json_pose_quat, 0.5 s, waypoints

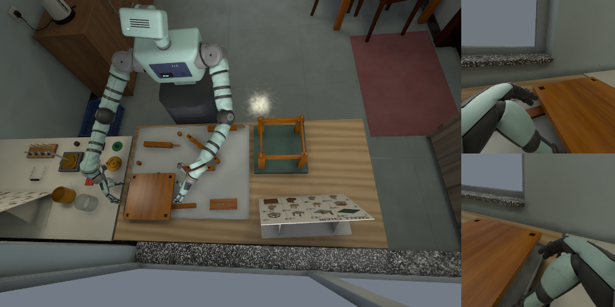R 692 -300 831, 0 65 -76, 100 0 0, 81, tips 13 -11 103, 18 89 104, 3 90 105. L 690 12 847, 0 -74 -67, -100 0 0, 81, tips 12 10 103, 18 -89 104, 3 -90 105. Base. Camera 947 444 2007, -37 -12 -92, -3 99 -12
{"right": {"position": [0.692, -0.300, 0.831], "rotation": [0.245, -0.662, -0.665, -0.245], "gripper": 0.081, "thumb": [0.013, -0.011, 0.103], "index": [0.018, 0.089, 0.104], "middle": [0.003, 0.090, 0.105]}, "left": {"position": [0.690, 0.012, 0.847], "rotation": [0.287, 0.647, -0.645, 0.289], "gripper": 0.081, "thumb": [0.012, 0.010, 0.103], "index": [0.018, -0.089, 0.104], "middle": [0.003, -0.090, 0.105]}, "base": [0.000, 0.000, 0.000]}

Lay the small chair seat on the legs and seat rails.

{"right": {"position": [0.692, -0.299, 0.832]}, "left": {"position": [0.690, 0.012, 0.829], "rotation": [0.286, 0.647, -0.645, 0.288], "thumb": [0.012, 0.011, 0.103], "index": [0.018, -0.090, 0.104]}}
